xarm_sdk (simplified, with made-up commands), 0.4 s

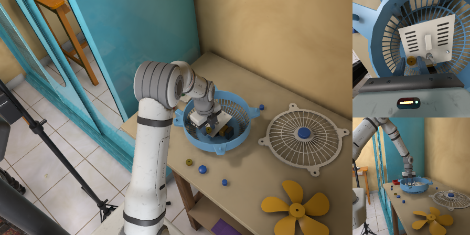R 532 208 59, 1 0 -100, 99 -14 1, 32. Camera 20 -334 1095, 36 51 -78, 68 -72 -16
arm.set_servo_cartesian([532.0, 208.0, 59.1, 179.5, -0.3, 82.2])
arm.set_gripper_position(248)

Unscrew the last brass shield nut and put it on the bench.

arm.set_servo_cartesian([532.6, 207.9, 58.3, 180.1, -0.5, 30.4])
